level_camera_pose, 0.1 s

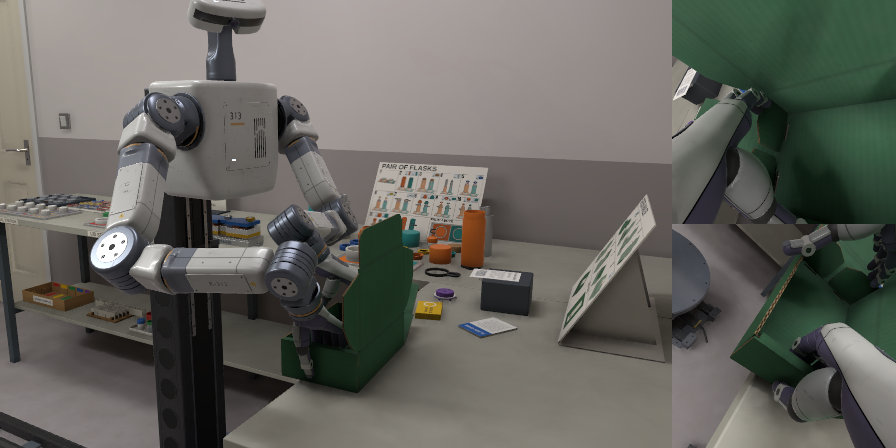R -44 456 945, -4 99 -11, 44 12 89, 3, tips 16 46 121, 20 64 124, 4 65 123, -13 65 120, -27 65 109. L 29 423 1109, 6 100 -1, -99 6 -9, 96, tips 16 36 106, 21 -130 107, 5 -131 108, -13 -131 104, -31 -125 83. Base. Camera 1280, 0 20 98, 100 0 0
R489614486496599489544512589003t500500500i500500500m500500500r500500500l500500500 L507606527506600499401506491096t500500500i500500500m500500500r500500500l500500500 B500500500

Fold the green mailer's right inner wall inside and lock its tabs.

R489615486496599489544512589000t505529482i500482493m500492498r500498499l500501500 L508607527505600500401505491096t500499500m499506503
